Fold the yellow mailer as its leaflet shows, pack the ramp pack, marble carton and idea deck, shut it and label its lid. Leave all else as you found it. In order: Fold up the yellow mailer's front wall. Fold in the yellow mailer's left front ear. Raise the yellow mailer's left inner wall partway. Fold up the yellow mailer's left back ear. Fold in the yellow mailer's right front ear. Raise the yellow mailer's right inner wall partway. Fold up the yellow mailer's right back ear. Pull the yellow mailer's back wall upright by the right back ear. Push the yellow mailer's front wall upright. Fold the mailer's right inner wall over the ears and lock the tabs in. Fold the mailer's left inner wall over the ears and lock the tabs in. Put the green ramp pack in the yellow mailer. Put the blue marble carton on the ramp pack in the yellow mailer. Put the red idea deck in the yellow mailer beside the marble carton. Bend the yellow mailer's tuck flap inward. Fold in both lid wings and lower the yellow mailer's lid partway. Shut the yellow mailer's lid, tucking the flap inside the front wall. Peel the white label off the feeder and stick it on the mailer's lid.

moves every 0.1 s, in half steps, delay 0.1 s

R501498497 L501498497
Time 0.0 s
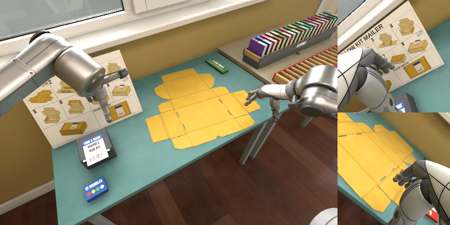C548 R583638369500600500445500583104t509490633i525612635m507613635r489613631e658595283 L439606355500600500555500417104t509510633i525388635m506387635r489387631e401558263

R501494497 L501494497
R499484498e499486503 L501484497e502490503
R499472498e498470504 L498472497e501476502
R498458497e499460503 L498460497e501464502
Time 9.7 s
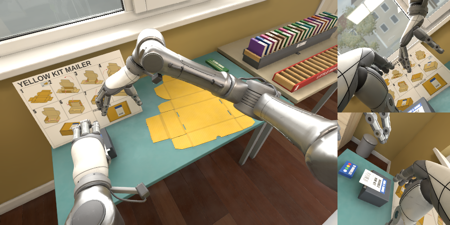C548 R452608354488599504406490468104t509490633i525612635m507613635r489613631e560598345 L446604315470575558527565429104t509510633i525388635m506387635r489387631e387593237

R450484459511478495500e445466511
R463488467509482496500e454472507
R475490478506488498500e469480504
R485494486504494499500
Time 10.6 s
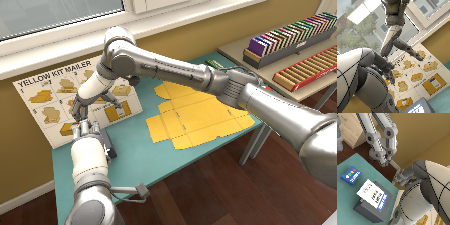C548 R440605345491599511412497452104t509490633i525612635m507613635r489613631e546589348 L446604315470575558527565429104t509510633i525388635m506387635r489387631e387593237

hold
R503496498
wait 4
Li498500500m499514500r500505501
Li495500500m498542489r499529498
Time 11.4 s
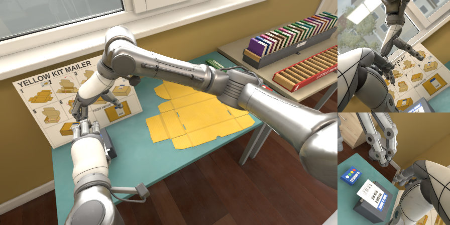C548 R441605345491599511412497452104t509490633i525612635m507613635r489613631e546589348 L446604315470575558527565429104t509510633i525388635m506387635r489387631e387593237

Li493500500m500559463r499563474
Li494500500m501545449r500560447
Lm502519461r505531450
Lr501506473
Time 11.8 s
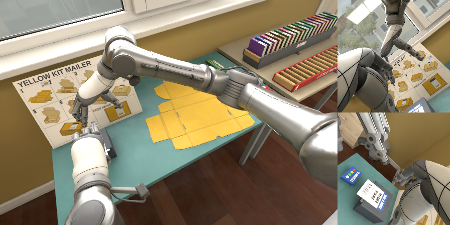C548 R441605345491599511412497452104t509490633i525612635m507613635r489613631e546589348 L446604315470575558527565429076t509510633i518388635m506449598r488451603e387593237

Lm500501495r500501492
Lr500500494
Lm500500499 B500499499
B501492495
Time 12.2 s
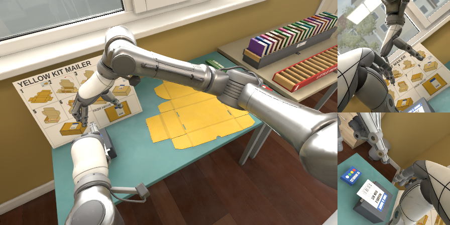C548 R441605345491599511412497452104t509490633i525612635m507613635r489613631e546589348 L446604315470575558527565429074t509510633i517388634m506453580r489458574e387593237

B503481489
B504468481
B505456474
B506446468
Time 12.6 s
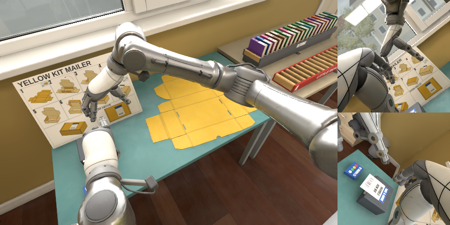C548 R449605352491599512411498455104t509490633i525612635m507613635r489613631e556589352 L454604322473575560525566429074t509510633i517388634m506453580r489457571e393593246

B507440464
B507436461
B507436461
B507437462
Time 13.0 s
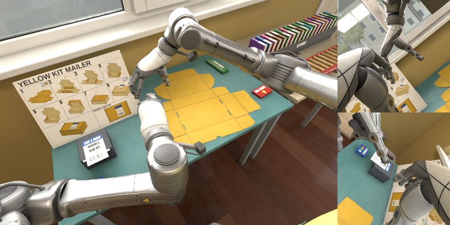C548 R484605375492599512407497464104t509490633i525612635m507613635r489613631e589589363 L486604344478576562518565426074t509510633i517388634m506453580r489457571e417593275

B506443465
B506450470
B505460476
B504472483
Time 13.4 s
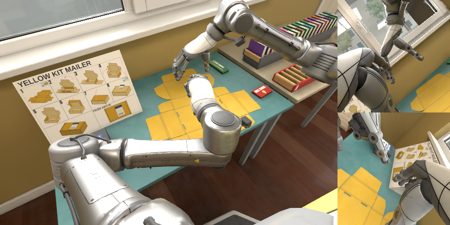C548 R521605394493599513404497474104t509490633i525612635m507613635r489613631e623589371 L520604363484576564510565425074t509510633i517388634m506453580r489457571e443593301

R494498495 B502486491
hold
hold
hold
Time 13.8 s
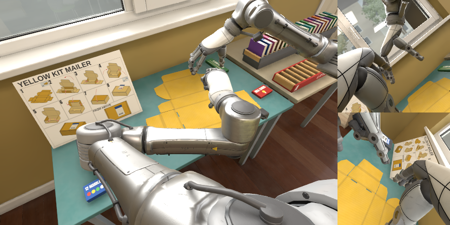C548 R533605399493599513403497477104t509490633i525612635m507613635r489613631e634589373 L530604368487576564508565425074t509510633i517388634m506453580r489457571e452593308

hold
hold
hold
hold
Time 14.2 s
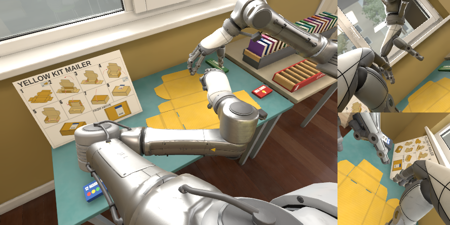C548 R532605398494599513403497477104t509490633i525612635m507613635r489613631e634589373 L529604368487575564508565425074t509510633i517388634m506453580r489457571e452593308

hold
hold
hold
hold
hold
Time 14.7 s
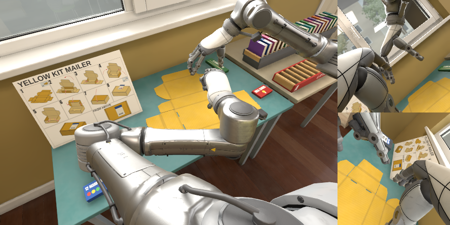C548 R532605398494599513403497477104t509490633i525612635m507613635r489613631e634589373 L529604368487575564508565425074t509510633i517388634m506453580r489457571e452593308

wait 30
Le505532482
Le518578459
Le531604443
Le544610436
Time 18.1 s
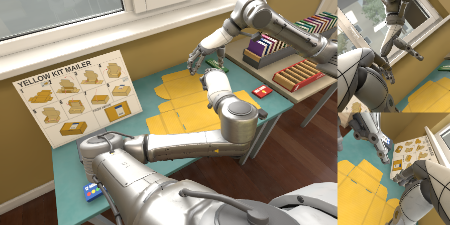C548 R532605398494599513403497477104t509490633i525612635m507613635r489613631e634589373 L529604368487576564508565424074t509510633i517388634m506453580r489457571e453600305

Le556608433
Le568604432
Le579598432
Le591592431
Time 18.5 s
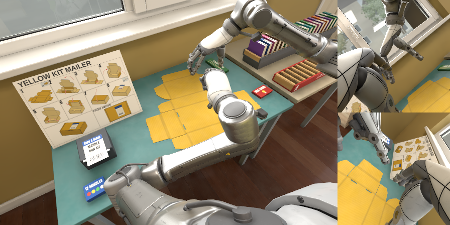C548 R532605398494599513403497477104t509490633i525612635m507613635r489613631e634589373 L529604368487576564508565424074t509510633i517388634m506453580r489457571e465623292

Le602582430
Le612572433
Le621562437
Le629550441
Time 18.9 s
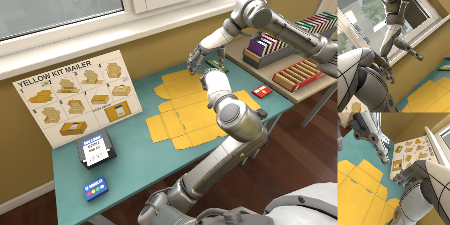C548 R532605398494599513403497477104t509490633i525612635m507613635r489613631e634589373 L530604368487576564508565424074t509510633i517388634m506453580r489457571e486640278

Le616534450
hold
Le520504491
hold
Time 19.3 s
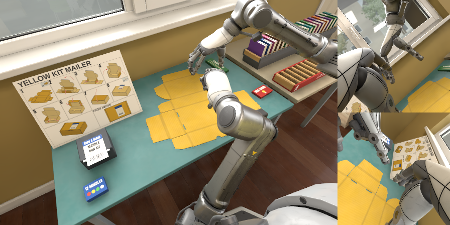C548 R532605398494599513403497477104t509490633i525612635m507613635r489613631e634589373 L530604368487576564508565425074t509510633i517388634m506453580r489457571e507647269

hold
hold
hold
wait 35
R502544499 L503518493494500499500t501495501i500507501e481498496
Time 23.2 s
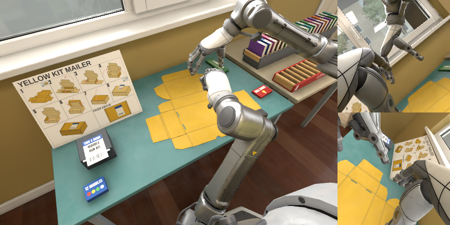C548 R532605398494599513403497477104t509490633i525612635m507613635r489613631e634589373 L530604368487575564508565425074t509510633i517388634m506453580r489457571e508647268

R504590499 L504536488492500498500t501492501i499511501e462498494
R506616498 L504544488489500498500t502490501i500512501e452498494
R507614500 L504544488489500498500t502490500i500510500e453494498
R506612498 L505544487487500499500t501491499i500510496e453492498
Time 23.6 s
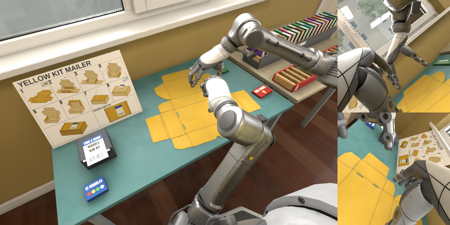C548 R533623399494599513403497477104t509490633i525612635m507613635r489613631e636597369 L530611366488579560508561421057t510500634i516401635m506453580r489457571e502647267

R505612497 L506546484487500499500t502491496i500510492e457492498
R503610498 L504544485489498498500t502491493i500510490e474496491
R503606498 L505542487489498498500t502491491i500509493
R502584499 L505544487489500498500t502491492i500504496
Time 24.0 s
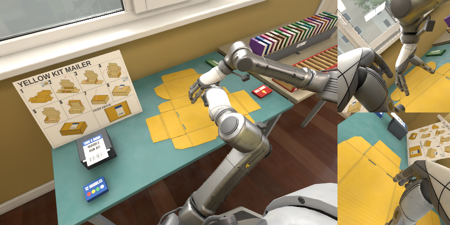C548 R534647399494599513403497477104t509490633i525612635m507613635r489613631e637608362 L531621363488584553510554416037t513487629i516416626m506453580r489457571e494646265

R502558499 L505544487489500498500t501496496i500504499
R502540499 L505544487489500498500t500499498
R499532498 L505544487487500499500t500500499i500502500
R499532498 L505544487487500499500t500498500e498502487
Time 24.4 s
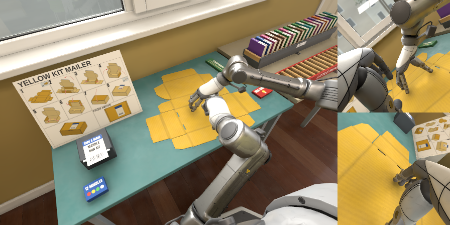C548 R534659399494599513403497477104t509490633i525612635m507613635r489613631e637613358 L533631360489588546511547412029t514482623i517421624m506453580r489457571e495647260

R501532497 L507544488489500498500t501496500
R503534498 L505546489489500498500t500498500i501503499
Rt500503501m500502501 L506546491489500498500t500494500i501508498m500500498r500499498
L506546491487500499500t500500499i500499500m500500501r500499500
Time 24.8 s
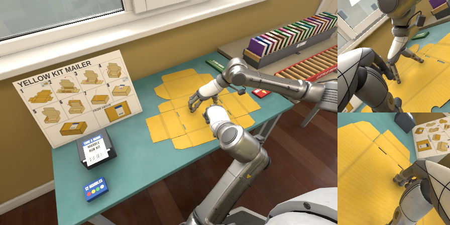C548 R533660399493599515403496477104t508487632i524612635m506611634r489613631e636614358 L534640357490592538511539409025t515479622i517423623m506453580r489457571e495648256

Rt501504501m500503501 L505546489487500499500t500499500i499497501m500500501r500500501
L503546491489500498500t500501500
Rt501505502i501501500m500504502 L503540491489500498500i500499500e499502488
Rt501506502i501502500 L503526493e498500497
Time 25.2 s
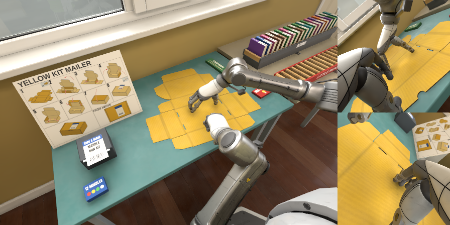C548 R533660399493599515403496477104t508487632i525612635m506611634r489613631e636614358 L535650355491595530512531406024t515477622i517422624m506453580r489457571e497649253

Rt501507502
Rm500505501
Rt501507502
Rt501508502
Rm500505501
L498500504
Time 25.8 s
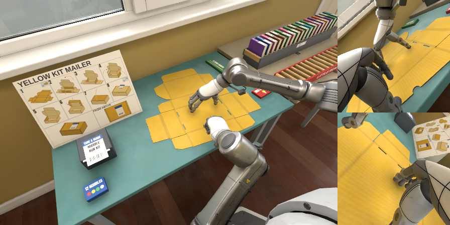C548 R534660399493599515403496477104t508488632i525613634m507612635r489613631e636615358 L536653354491595528512529405024t515477622i517422623m506453580r489457571e496649252

Rt501509503m500505501
Ri500499500m499506501
Rt501509503
Rt501509502i499498500
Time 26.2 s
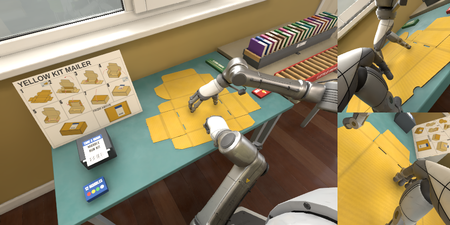C548 R534660399492599515403496477104t509489633i525613634m507612635r489613631e636615358 L536653354491595528512529405024t515477622i517422623m506453580r489457571e496649252

Ri499497501
Rt501509503i499495502 L498510504
Ri500493502m499506501 L496528505
Ri500493502 L496542508497500499500
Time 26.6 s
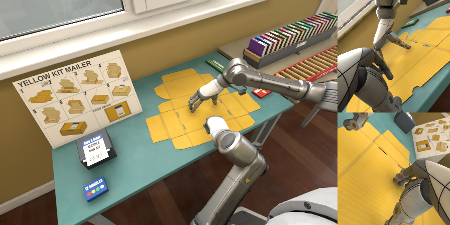C548 R534660399492599515403495477104t509490632i524611635m507612635r489613631e637615358 L536654355491595528512529405024t515477622i517422623m506453580r489457571e496649252

Ri500493502 L496546508
Ri500492502 L497536509497500499500
Ri500492502m499507500 L496518512
Rt501510503i500491502 L494508516
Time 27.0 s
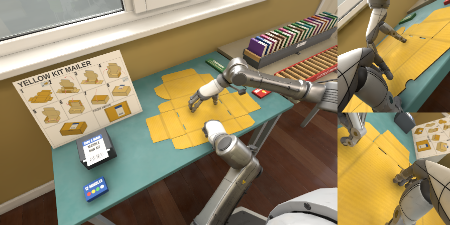C548 R534660399492599515403496477104t509489633i524609636m506612636r489613631e636615358 L535661356491596527512528405024t515477622i517422623m506453580r489457571e496649250

R502534499i500491502 L494508519
Rt502511503i500491502m501496500 L492508517
Ri501490502m501495499 L492508517e492498510
Rt502512503m501495499 L491502516503498501500e492498510
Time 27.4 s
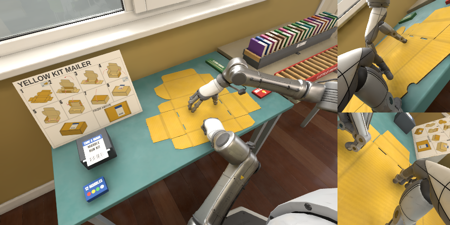C548 R533660399492599514403496476104t508488632i524609636m506616636r489613631e636614358 L535661359491596526512527404027t515480621i517422623m506453580r489457571e496648253

Rt502513503i501489502m500498500 L492492513506500501500t501496502
L492484510t501493501
Rt502514503 L493482507506500501500t502491500
Rt502515504 L495482506506500501500t502489499
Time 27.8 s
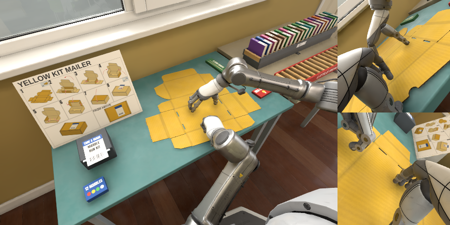C548 R533660399493599514403496477104t508487632i523609635m506613635r489613631e636614358 L534659360491596528512529405031t514484624i517422623m506453580r489457571e495648254

R505534497498500497500i502489503 L497482507508502502500t502487499
L496480508t503486498
Rt502515504i503489502 L497482509506500501500t503485497
Rt502516504i503489502 L495482511506500501500t503483496
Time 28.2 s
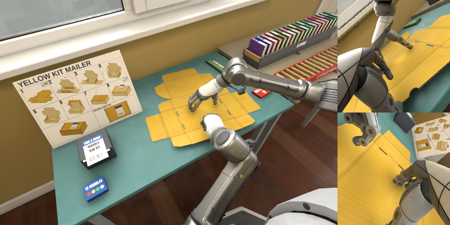C548 R533660399493599514403496477104t509488632i523609636m506613635r489613631e636614358 L534656361491594531512532406031t514484624i517422623m506453580r489457571e495648254

L496484512t503482496
Rm500499500 L501492497500500500500t501495498
Rt502516504i504488503 L508500473494500499500t499506501
L511514463490500500500t499508502
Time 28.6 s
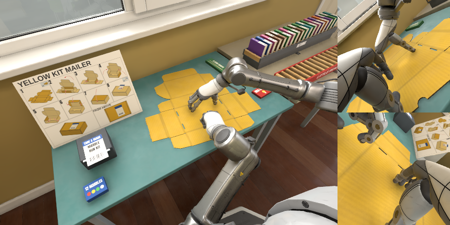C548 R533660399493599514403496478104t509489633i524609636m506613635r489613631e636614358 L534653361490594533512534407017t516470621i517422623m506453580r489457571e495648255

Rt502516504 L509532474487500499500t499506501e503502486
Rt502516504m500498500 L504536488489500498500
L499520496
Rt502517504
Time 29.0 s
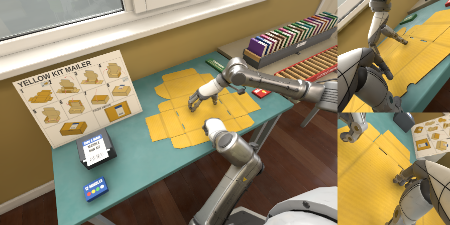C548 R533660399493599514403496478104t509489633i524609636m506613635r489613631e636614358 L535659356491596526512526404024t515477622i517422623m506453580r489457571e496649252

Ri504489502 L500500500
hold
hold
Rm500500501
Ri503488503 L498506501
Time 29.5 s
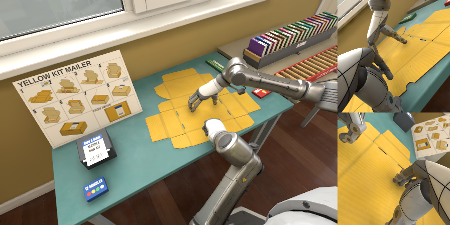C548 R533660399493599514403496478104t509490633i525610635m506612635r489613631e636614358 L535659356491596525512526404024t515477622i517422623m506453580r489457571e496649252

L494518502502502499500
L490522507503504501500
L491514511
Rm500501500 L493508514
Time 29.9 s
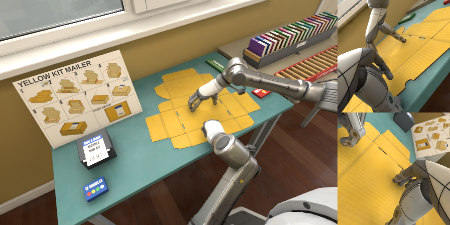C548 R533660399493599514403496478104t509490633i525610636m506612635r489613631e636614358 L534661356491596527510528404024t515477621i517422623m506453580r489457571e494648251

L494506516
Rm501501500 L492506517t500501502
L492506517
Rt502517503 L491502516
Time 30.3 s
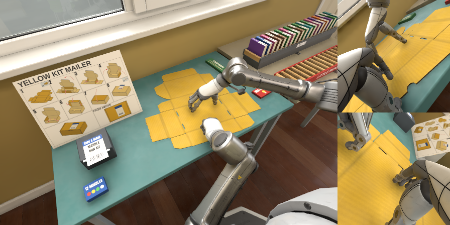C548 R533660399493599514403496478104t509490633i525610636m506612635r489613631e636614358 L534661359492596526510527404027t515480621i517422623m506453580r489457571e494648253

L492494513504500502500t501496502
L492486510506500501500t501493501
L493484507507500500500t502491500
L493482507507500500500t502488499
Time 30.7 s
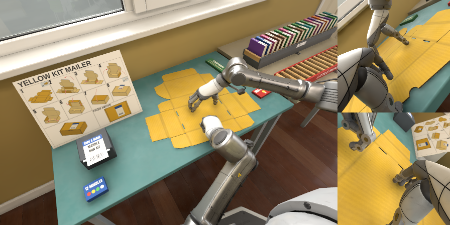C548 R533660399493599514402497478104t509490633i525610636m506613635r489613631e636614358 L533659360492596528511529405032t514485624i517422623m506453580r489457571e494648254

L493482507507502503500t502487498e487496506
L494480509507502503500t503485497e487496509
Rt502517504 L494482509t503484497
L495484511506500501500t503482496
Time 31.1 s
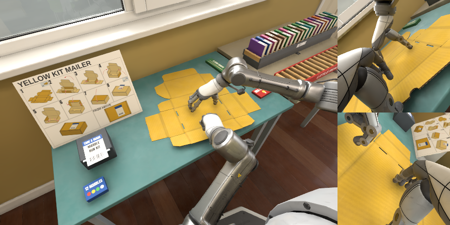C548 R533660399493599515402497478104t509490633i525610636m506613635r489613631e636614358 L533655361491594531510532406032t514485624i517422623m506453580r489457571e493648255

L495486513t504481496
L498490504500502500500t504480496
Rm501500501 L505498482497502499500t504479495
L509514470493500500500t502490497
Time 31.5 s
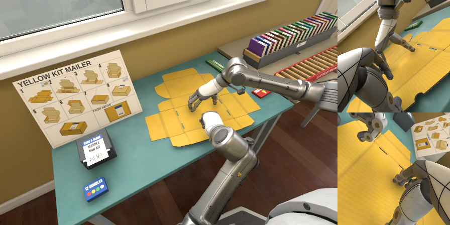C548 R533660399493599515402497478104t509490633i524610636m506613635r489613631e636614358 L533653361491594532510533406018t516471621i517422623m506453580r489457571e493648255

L508532473489498498500t499507502
L504534485489500498500t498511503
L501522494
L499506498497500499500t499504501
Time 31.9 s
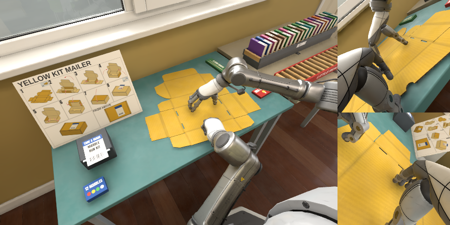C548 R533660399493599515402496478104t509490633i525610636m506613635r489613631e636614358 L534659356492596526510527404022t516475622i517422623m506453580r489457571e495648252

hold
Lt500501500
Rm501500500 L498506501
L495516503503502501500e487498495
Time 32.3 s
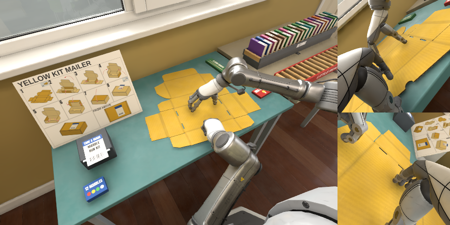C548 R533660399493599515402496478104t509490633i525610636m506613635r489613631e636614358 L534659356492596525511526404024t515477622i517422623m506453580r489457571e495648252

L493520505e483496492
L492514510
L495508513
L494506516
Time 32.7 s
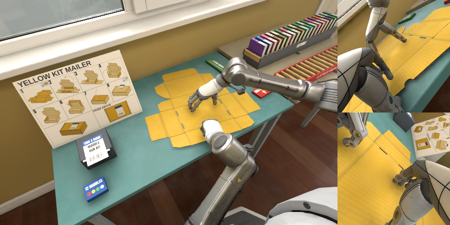C548 R533660399493599515402497478104t509490633i525610636m506613635r489613631e636614358 L533661357492596526510527404024t515477621i517422623m506453580r489457571e493648251

L495506518
Rm501499500 L495506518
L496502515503500501500t500500502
L495492511506500501500t500497502
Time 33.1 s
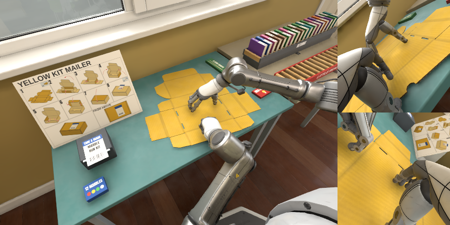C548 R533660399493599515402497478104t509490633i525610636m507613635r489613631e636614358 L533661360492596526510527404028t515481621i517422623m506453580r489457571e493648254

L496484508
L495482506506500501500t501493500
L495482506507502503500t502491499
Rm500499501 L495484506508502502500t502489499
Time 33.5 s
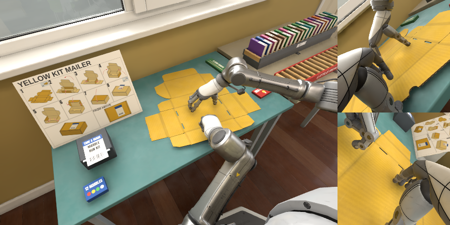C548 R533660399493599514402497478104t509490633i524610636m507613635r489613631e636614358 L532658361492596528510529405031t514484624i517422623m506453580r489457571e493648254

L496484508t502488498
L494484509506500501500t502487498
L493484512t503486498
Ri504489502 L493486512t503485497
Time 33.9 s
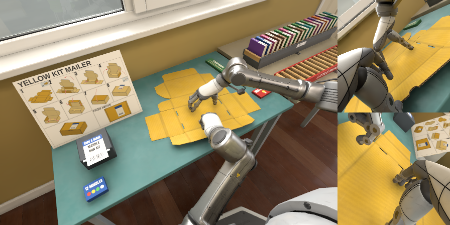C548 R533660399493599515402497478104t509490633i524610636m507613635r489613631e636614358 L532655361491594532510533406030t514483623i517422623m506453580r489457571e493648254

L498490501t503484497
L504498481497502499500t503483497e496502491
Ri504488502 L509512470492502498500t503485497e499502484
Rt502516504m500499500 L509528474489500498500e504502488
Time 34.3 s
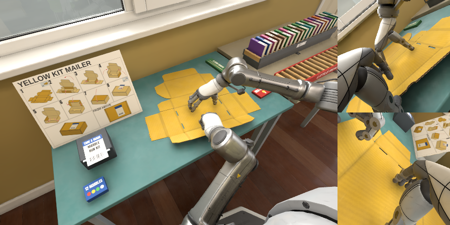C548 R533660399493599514402496478104t509490633i525610635m507613636r489613631e636614358 L532654359491595531509532406019t516472622i517422623m506453580r489457571e493648254

Ri503488503 L505530487490500500500t501498499
L501522494493500500500t499508501
Lt498510502
hold
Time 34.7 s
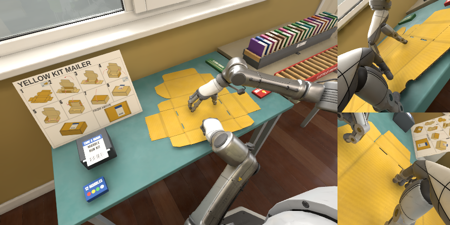C548 R533660399493599514403496478104t509490633i525609636m507613635r489613631e636614358 L533659356492596525510526404018t516471621i517422623m506453580r489457571e493648252

Rt502515503 Lt499504501
hold
Rt502514503 L500500500
hold
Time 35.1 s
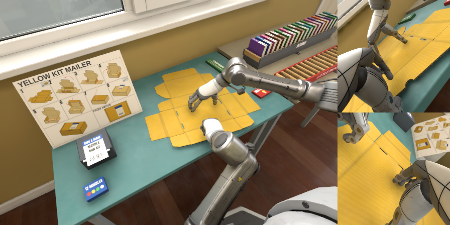C548 R533660399493599514402497478104t509490633i525609636m507613635r489613631e636614358 L533659356492596525510526404024t515477622i517422623m506453580r489457571e493648252

hold
L499510503
L497518507
L497514509
L496504512502500499500
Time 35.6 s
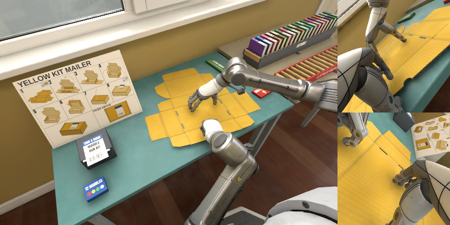C548 R533660399493599514402497478104t509490633i525609636m506613635r489613631e636614358 L533661357492596525510526404024t515477622i517422623m506453580r489457571e493648252

L496500515503500501500
L494498516506500501500
L497488509513502501500
L498476504523502501500
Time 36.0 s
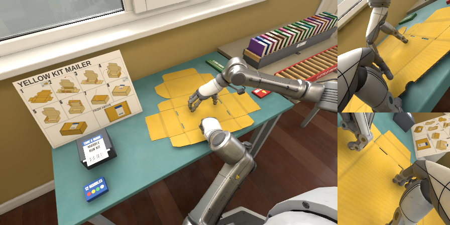C548 R533660399493599514402497478104t509490633i525609636m506613635r489613631e636614358 L532661360492596528509529405027t515480622i517422623m506453580r489457571e493648253

Rt502515504 L495470503528502502500
L495470506529502504500t501495499
L495470511522502504500e489498491
L496470515513500501500t501492499e490496507
